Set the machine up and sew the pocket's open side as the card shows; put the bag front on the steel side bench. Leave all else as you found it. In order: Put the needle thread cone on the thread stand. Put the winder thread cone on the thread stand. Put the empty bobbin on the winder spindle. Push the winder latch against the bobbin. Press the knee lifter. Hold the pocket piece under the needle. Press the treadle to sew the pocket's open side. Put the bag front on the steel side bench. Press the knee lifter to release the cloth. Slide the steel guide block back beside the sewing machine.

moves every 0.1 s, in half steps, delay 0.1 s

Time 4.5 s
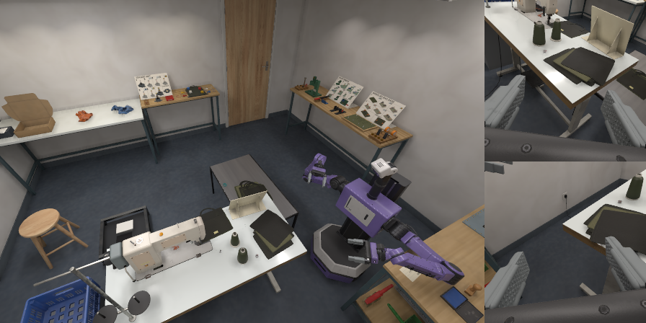C541 R635782509472535411404491527094e654841589 L648781389410531531533503594094e776793365

hold
R500498500 L500498500
R500492500e500492500 L500492500e500492500
R500482500e500482500 L500482500e500482500
R500470500e500470500 L500470500e500470500
R500458500e500460500 L500458500e500460500
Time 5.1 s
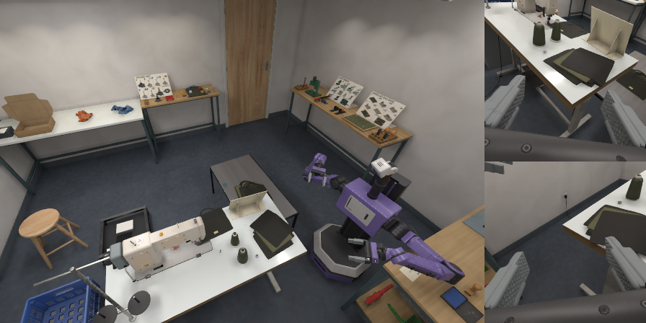C541 R635781509472535411404491527094e654840589 L648780389410531531533503594094e776792365

R500448500e500450500 L500448500e500450500
R500440500e498440500 L500440500e500442500
R500432500e494430503 L500432500e498438500
R500436500e496434503 L500436500e498440500
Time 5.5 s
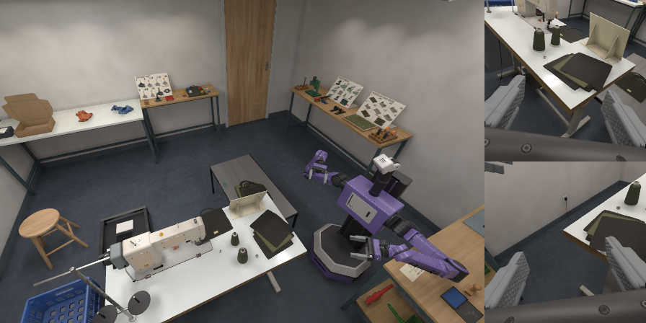C541 R635772509472535411404491527094e653832589 L648771389410531531533503594094e776784364

R500436500e496436503 L500436500e498442500
R500442500e500442500 L500442500e500444500
R500442500e500444500 L500442500e500442500
R502444500e500444500 L500444500e500442500
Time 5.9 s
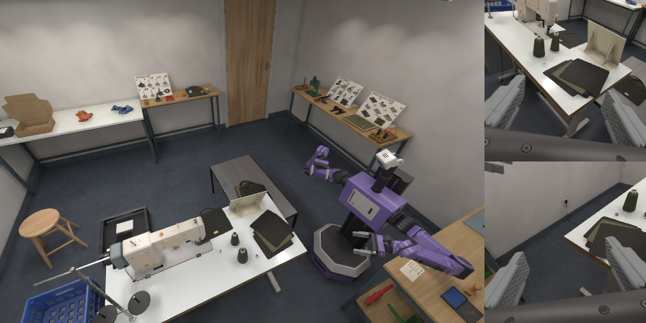C541 R635762509472535411404491527094e653822590 L648761389410531531533503594094e776775364

R502446500e500446500 L500446500e502444500
R500448500e502448500 L500448500e502448500
R500446500e500446500 L502446500e500446500
R500446500e500446500 L502446500e500446500
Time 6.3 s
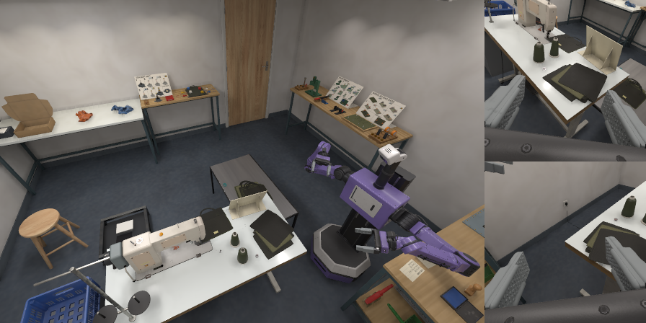C541 R635752509472535411404491527094e653810590 L648751389410531531533503594094e776763365

R500446500e500448500 L500446500e500446500
R500444500e500446500 L500444500e500446500
R500446500e502446500 L500446500e500444500
R500444500e500444500 L500442500e500444500
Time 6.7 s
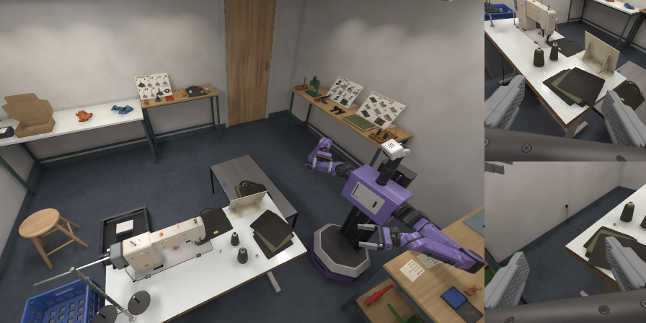C541 R635743509472535411404491527094e653801590 L648742389410531531533503594094e776754365

R500446500e500448500 L500446500e500446500
R500444500e498446500 L500444500e500446500
R500448500e500448500 L500448500e500448500
R500448500e500448500 L500446500e500448500
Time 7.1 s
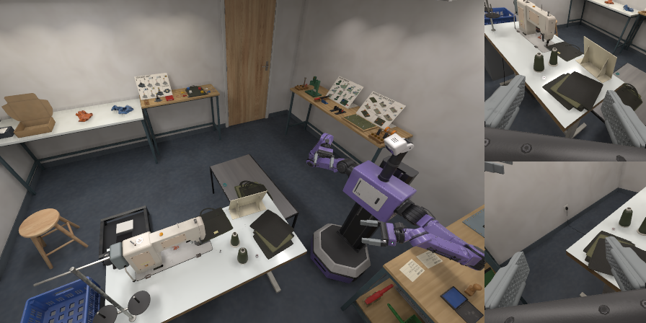C541 R635734509472535411404491527094e653792590 L648733389410531531533503594094e776745365

R500450500e502452500 L500450500e500448500
R500446500e500448500 L500448500e500446500
R500446500e500446500 L500446502e500446500
R500448500e500448500 L500446500e500448500
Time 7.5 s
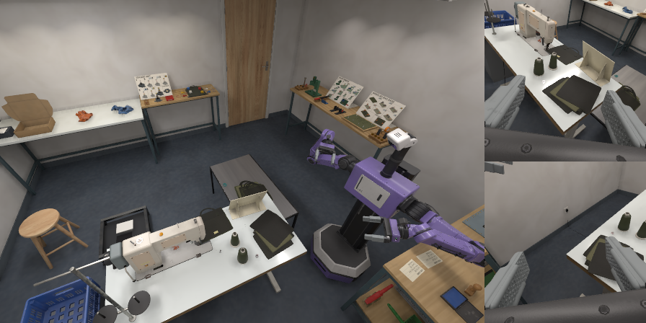C541 R635725509472535411404491527094e653784590 L648724389410531531533503594094e776737365

R500450500e502450500 L500448500e500450500
R500448500e502450500 L500450500e500448500
R500446500e502448498 L500448500e502446500
R502450500e504452497 L500450500e502444500
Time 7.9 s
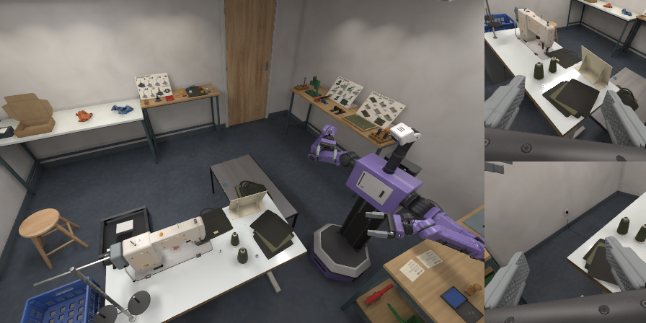C541 R635717509472535411404491527094e653775590 L648716389410531531533503594094e776728365

R502458500e505460495 L500458500e504450499
R500468500e506470497 L500468500e504462499
R500478500 L500478500e502476500
hold
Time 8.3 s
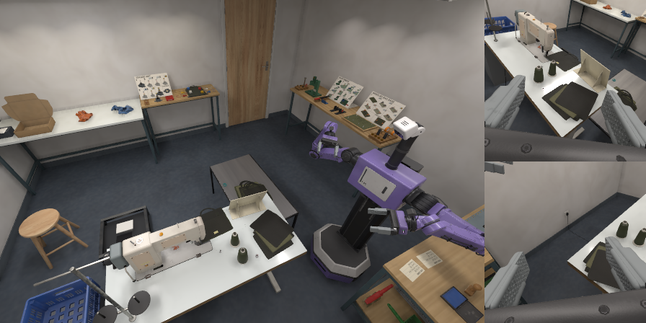C541 R635711509472535411404491527094e654770589 L648710389410531531533503594094e776721364

L500496500
hold
hold
R513488518493500497486 L511508492501494496500
R526474536485500494500 L524518484502486489500
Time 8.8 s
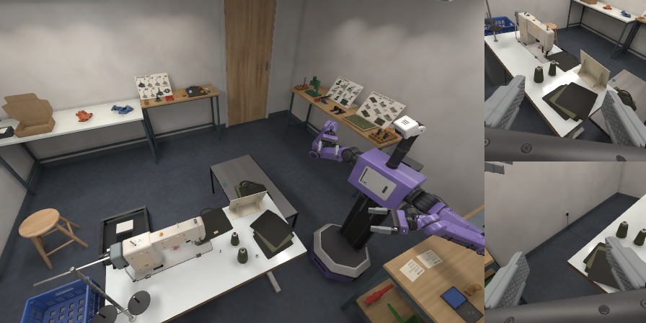C541 R636711509472535411404491527094e654769589 L648709389410531531533503594094e776721364

R547454565470500491500 L542532471505476483500
R565438589462500488500 L555542465506470477496
R579426611451502486500 L562550457508464472500
R587418626445504487500 L566552455507462470500
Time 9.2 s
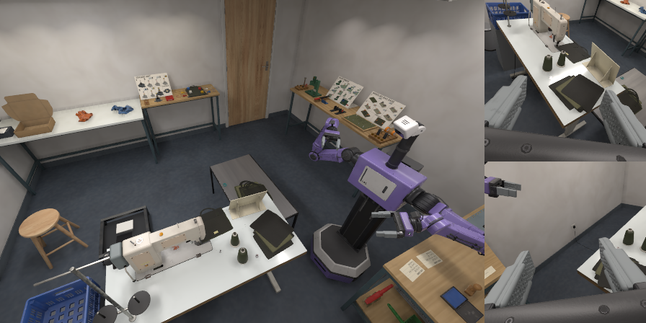C541 R645702522473518406404503528080e653774584 L656716384411541518519496598090e783725366

R593418637441506487500 L566552455507460468500
R596420642437508488500 L566552455507460468500
R597428646438510490500 L566552457507460468500
R599436648436512492500e484464515 L566552457509460468496
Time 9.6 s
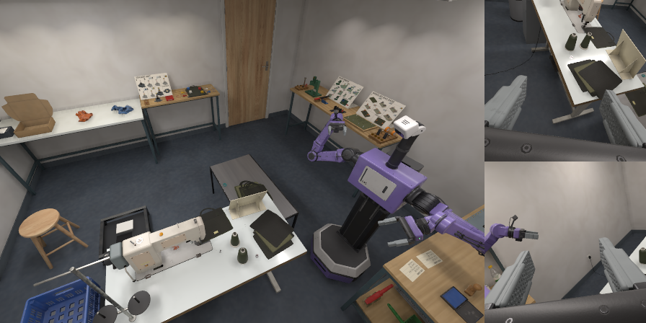C541 R660689544468488406406519529080e648773581 L667724377416555501495491599090e788730368

R598450652436514494500e494464523 L566552457509460468500
R598464652435514496500 L568552458509460468500
R594484653435514500500 L568552458507460468500
R592504651436514502500 L568552458507460466497
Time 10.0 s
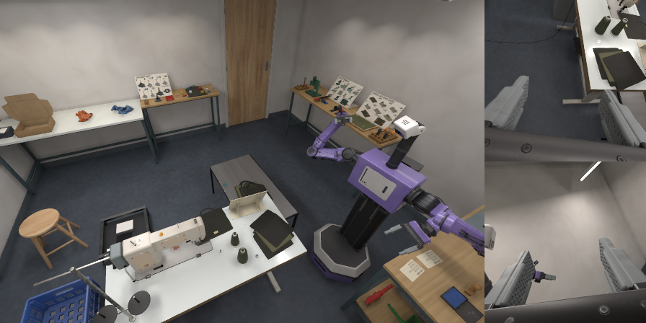C541 R675682569460457419410532528080e647767585 L678733370428568487472488595086e791734369

R589530646436514506500 L568552458507460466500
R583554638435512509500 L570552458509460466500
R575582628435510513500 L572552460507460468500
R565606615436508517500 L572552460507460468500
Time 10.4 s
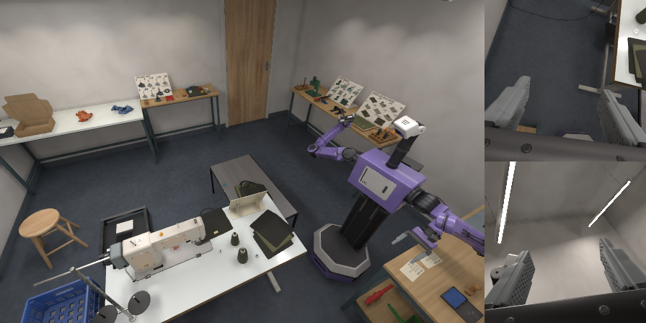C541 R687687590457433439410537523080e648766587 L688740364443579477452491587083e793736370

R552630597436504520500 L572552460507462468500
R541646578439504522500 L569548462507464470497
R529658556439502524500e473550421 L558540468506470475500
R518664538441500526500 L541530477505478481500
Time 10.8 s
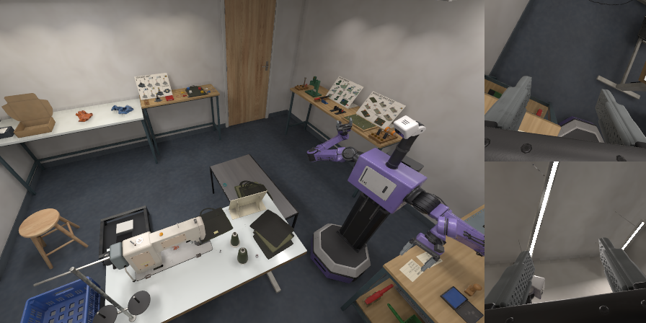C541 R697711607466410472406532511080e645773578 L701749357464589470432497573080e795739371

R507666519442498528500 L524518488
R496664503442498530500 L511508494
R488658486442498530500
R479652473444498529500
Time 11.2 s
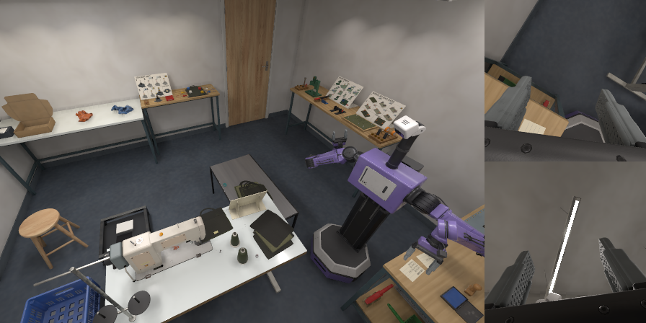C541 R697739609482402505402519502080e638777561 L704751355470590470428500569080e795739372

R471642460444498531500
R466634451444498531500
R460624440444498531500
R454614430444498531500
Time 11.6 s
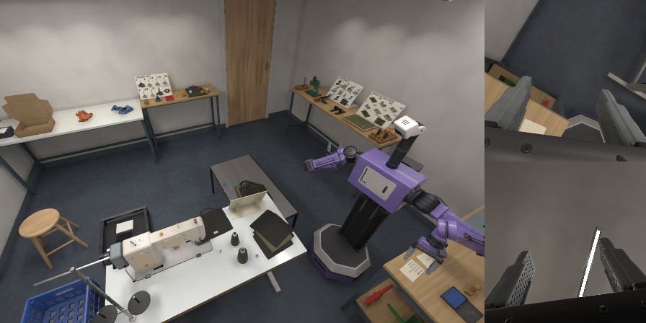C541 R693759602497405532400503498080e632773549 L704751355470591470428500570080e795739372

R451602423444498531500
R448590415442498530500
R445578410442498530500
R442568404442498530500
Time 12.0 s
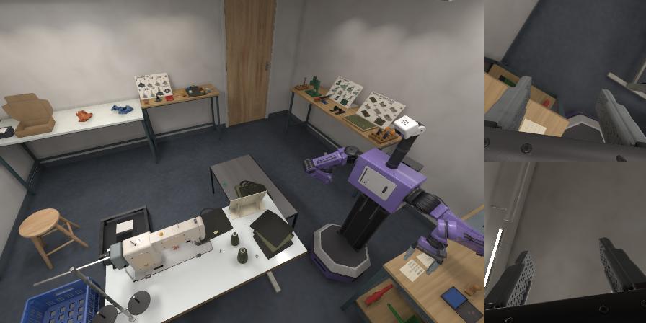C541 R685776590512422561401484499080e625761535 L704751355470591470428500570080e795739372

R439558400444500529500
R437548397444498529500
R436538393444498529500
R433530389442498530500
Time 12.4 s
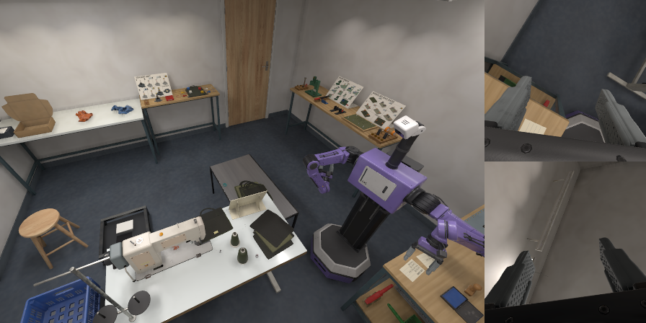C541 R675786573522448583405468506080e622743526 L704751355470591470428500570080e795739372

R433520385442500530500
R432512383442500530500
R432504381444498529500
R430498382444498527500
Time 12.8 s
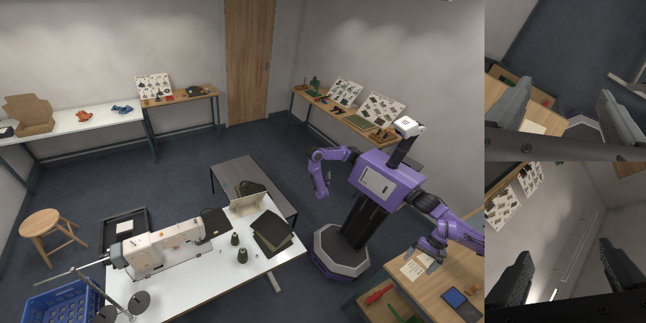C541 R664789554527483595412457518080e622724524 L704751355470591470428500570080e795739372

R430490380442496528500
R432482379442496528500
R432476379442496528500
R432470381442496528500
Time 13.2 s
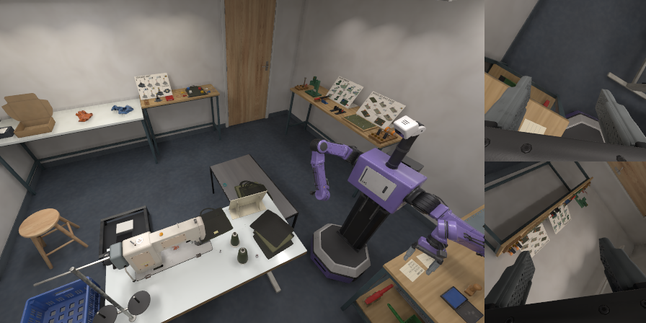C541 R652787534525519595419451531080e626708526 L704751355470591470428500570080e795739372

R432466383441496526500
R435460385439496526500
R435456387439494526500
R437452389439494526500
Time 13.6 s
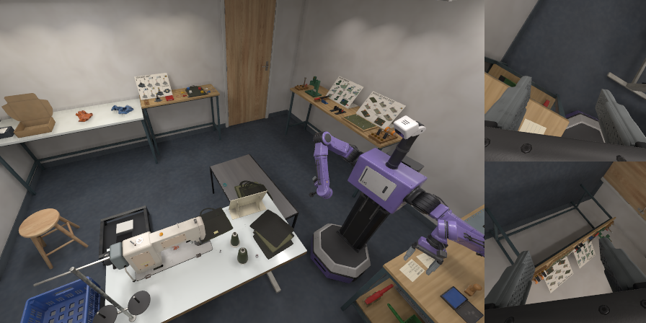C541 R640781512516556581426453548080e632696533 L704751355470591470428500570080e795739372

R440450394441492526500
R443448398439494526500
R446446403439494524500
R451446409439494524500
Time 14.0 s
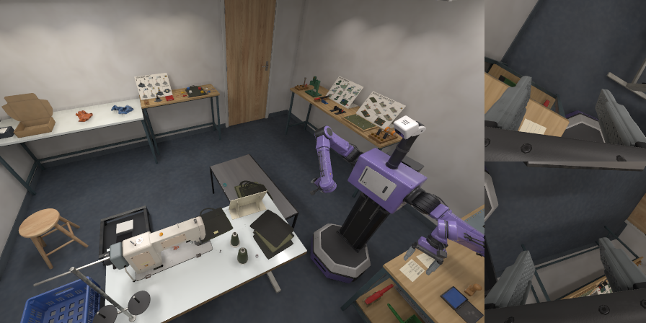C541 R631772495503582558430461559080e634692540 L704752355470591470428500570080e795739372

R456446416439492522500
R459446422439492522500
R464448431439494522500
R470450440439494522500
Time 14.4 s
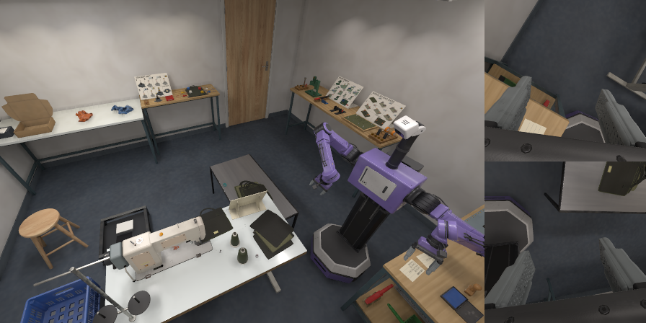C541 R624763482490596527431474568080e635692549 L704751355470591470428500570080e795739372

R476454449437496522500
R481456457439496522500
R484460464441496522500
R487464472447496521500
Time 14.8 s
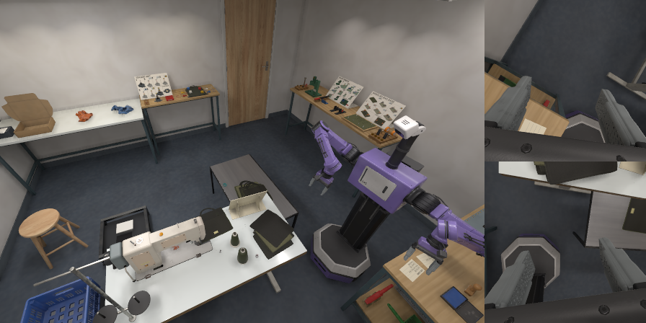C541 R620756474478597493432490572080e635697562 L704751355470591470428500570080e795739372

R491470479456498517500
R493478485468500513500
R497486492481500507500
R499494496
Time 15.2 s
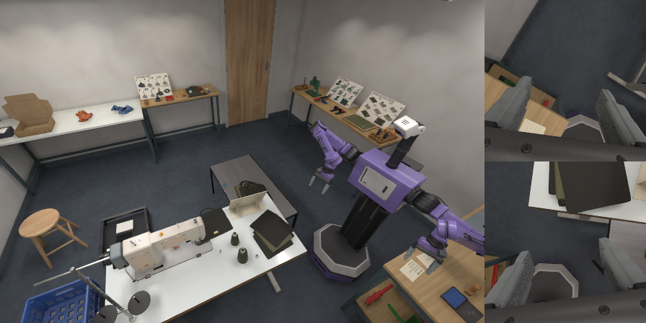C541 R619752471470591472432500573080e636702570 L704751355470591470428500570080e795739372

hold
hold
hold
B500500497
B500500492
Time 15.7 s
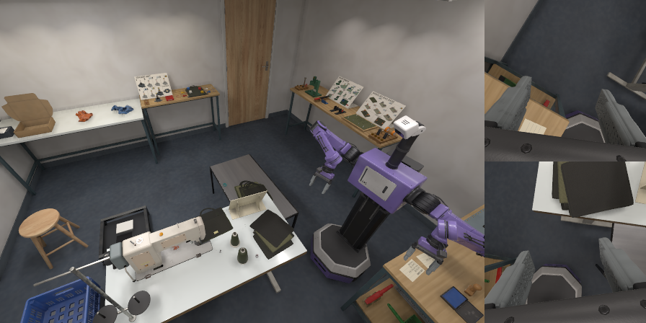C541 R619751471470591471432500573080e636703571 L704751355470591470428500570080e795739372

B500500485
B500500479
B500500473
L498500502 B500500467
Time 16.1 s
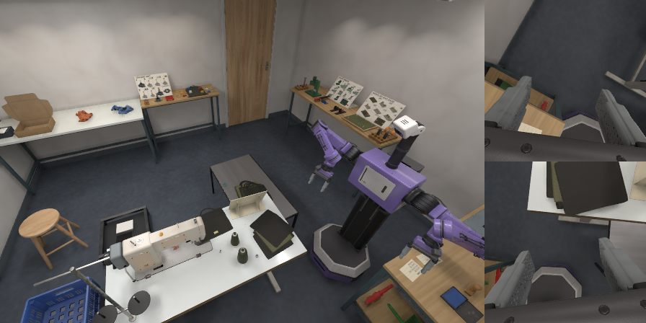C541 R618751476468591473435500576080e639703574 L698751357469591471431500573080e791739370

R500500502 B500500461
B500500456
B500500450
R498500502 L498498500 B500500445
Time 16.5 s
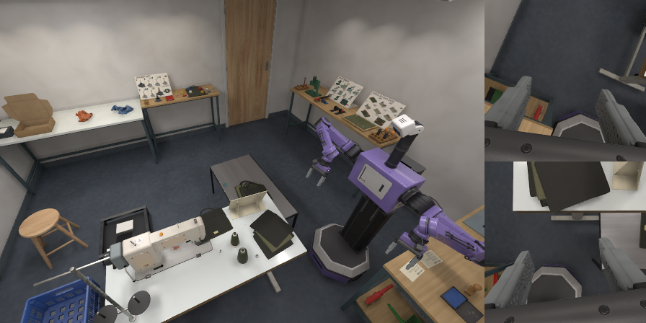C541 R617751492465591477445500584080e650703587 L680752363466591475441500581080e773739364

B500500440
B500500436
R500500502 B500500431
L500500502 B500500427
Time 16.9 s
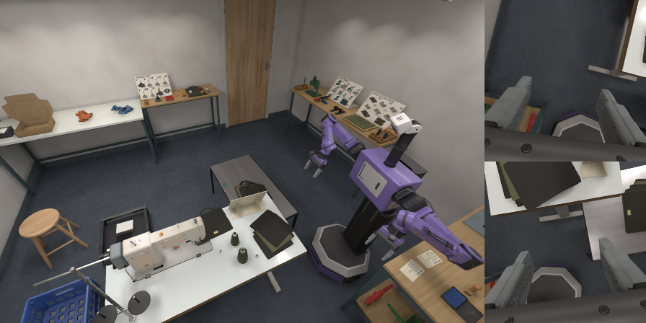C541 R618751513462591483460500592080e668703602 L658751376462591482456500590080e750739360

B500500423
B500500419
B500500416
B500500414
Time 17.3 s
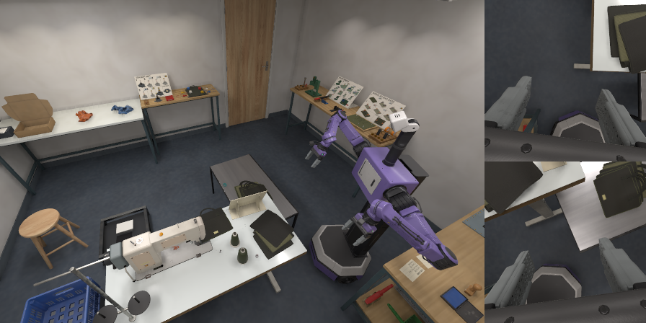C541 R625751540459591492482500598080e693703615 L634751397459591490477500597080e720739361

B500500412
L500500500 B500500409
B500500407
B500500406
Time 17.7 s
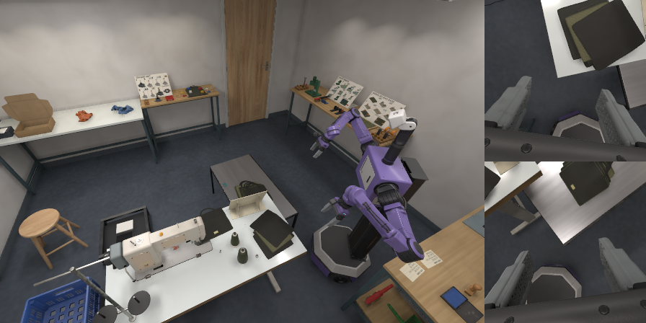C541 R640751567458591502506500600080e724703623 L613752426458591501502500600080e687739370

L500500502 B500500406
B500500406
B500500406
B500500406
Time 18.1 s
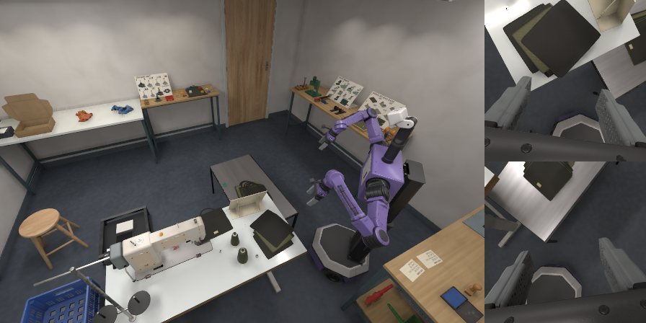C541 R662751590460591513532500595080e758703622 L599752461459591512527500596080e657739388

B500500407
B500500408
B500500410
B500500412
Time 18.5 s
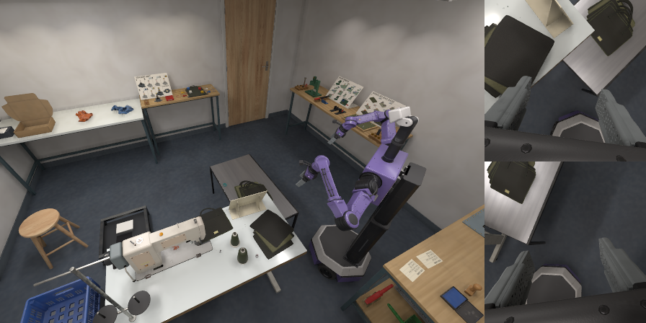C541 R688751607465591523555500584080e789703613 L596752498464591522551500586080e633738412

B500500415
B500500418
B500500421
L500498498 B500500425
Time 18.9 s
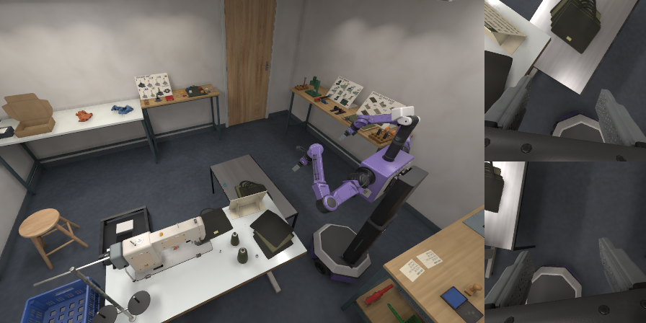C541 R715751615471591530572500569080e815703599 L600752530469591529569500572080e617738439

B500500429
B500500434
B500500438
B500500443
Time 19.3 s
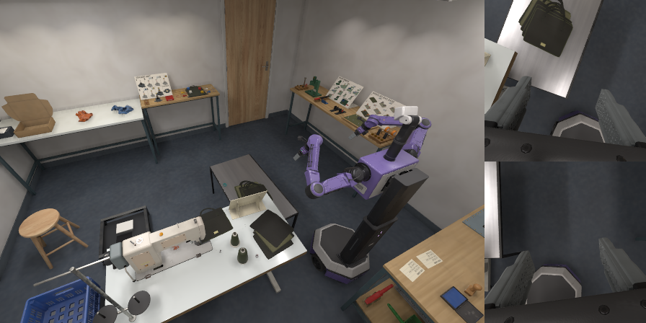C541 R738751618477591535584500554080e833703583 L609751556475591534581500558080e608739463

B500500448
L500500498 B500500454
B500500459
B500500465
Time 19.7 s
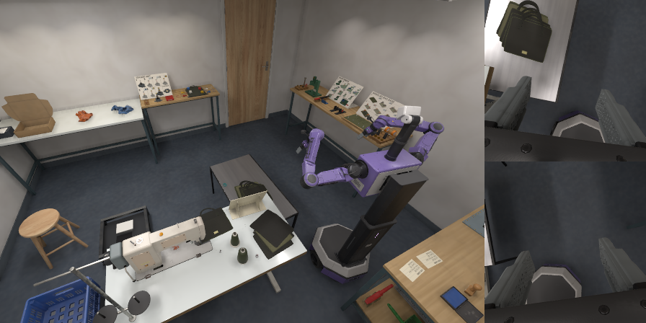C541 R754751617482591538590500543080e844703570 L618751572480591537588500547080e605739480

R498500500 B500500471
B500500477
R498500500 L498500498 B500500483
R498500500 B500500489
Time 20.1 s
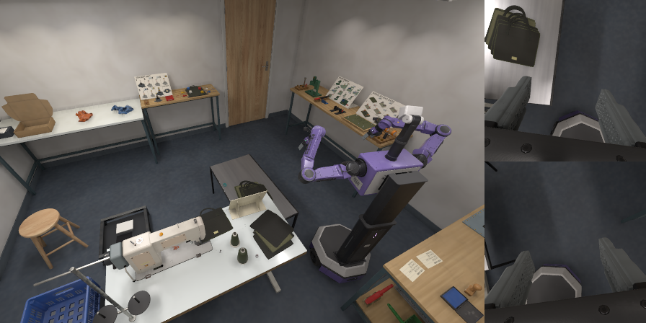C541 R762751616484591539593500537080e848703564 L623751580483591539591500541080e605739488

hold
B502500499
B505500501
R498500500 B509500502
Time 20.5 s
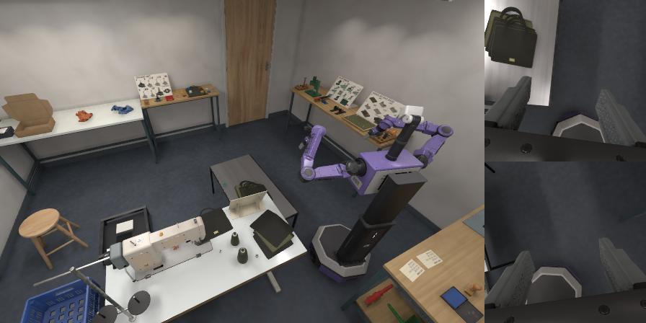C541 R763751616485591539594500535080e849703563 L624751582483590539592500540080e604739491

L500502502 B514500504
B518500505
B522500505
B525500505
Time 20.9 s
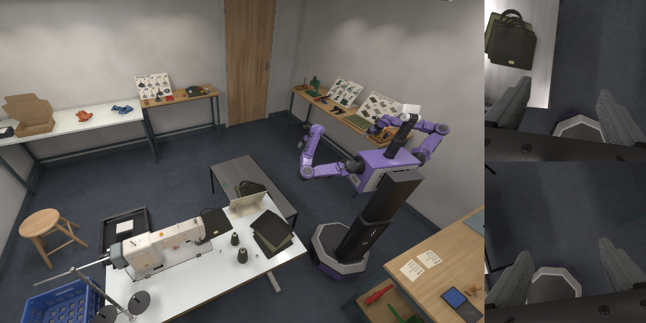C541 R761751622485591539593500536080e848703568 L623751586483591539591500541080e604739495

B530500506
B534500508
B537500508
B540500509
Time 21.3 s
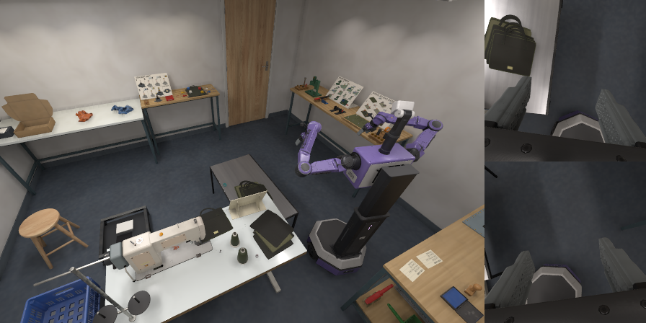C541 R757751634484591539593500538080e845703581 L619751596482590539591500542080e602739504

B544500509
B548501511
B552501511
B555501511
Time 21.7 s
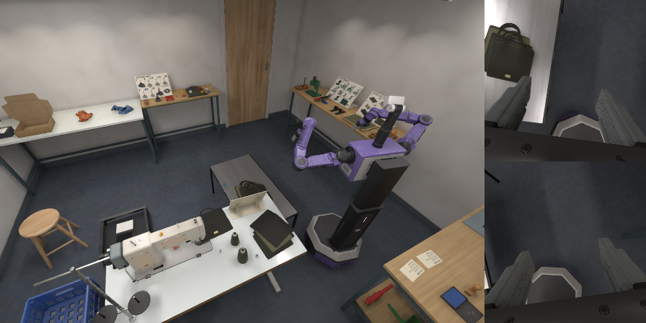C541 R749751655483591538591500541080e838703606 L613751612481590538589500545080e598739521

B558500509
B560501512
B563501513
B566501514
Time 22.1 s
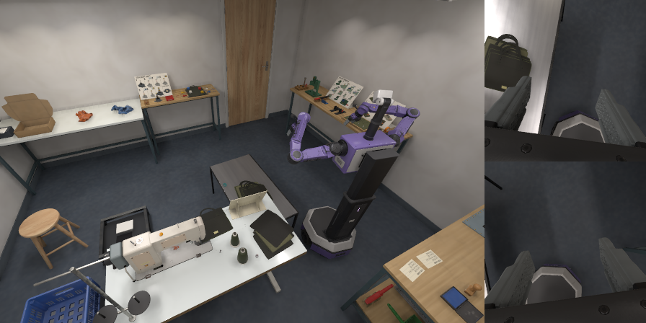C541 R742751675482591538590500543080e833703625 L606751629480591537588500548080e595739535

B569501512
B571501514
B573501515
B575501515
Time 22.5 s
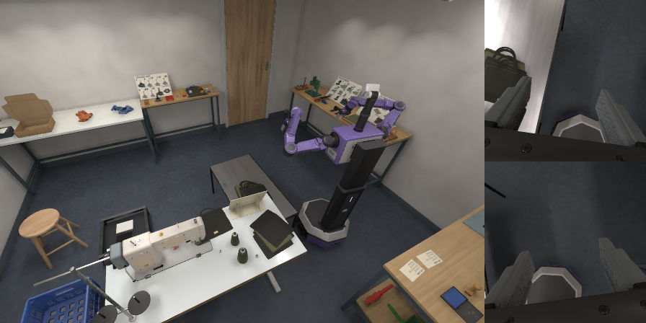C541 R728751706480591537588500547080e820703664 L595751654478591537586500551080e587739562

B576501516
B578501516
B579501516
B581501516
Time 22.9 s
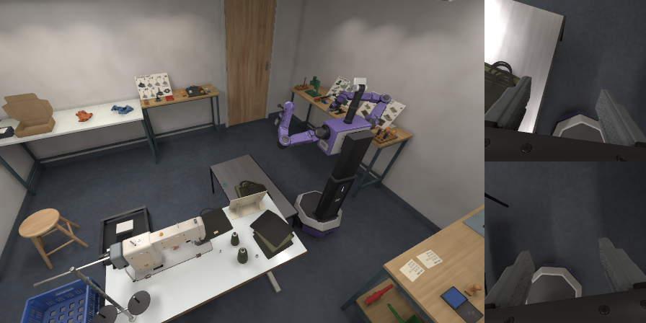C541 R716751732479591536586500550080e811703689 L584751675477591536584500555080e581739579

B582501516
B583501517
B583502518
B583502517
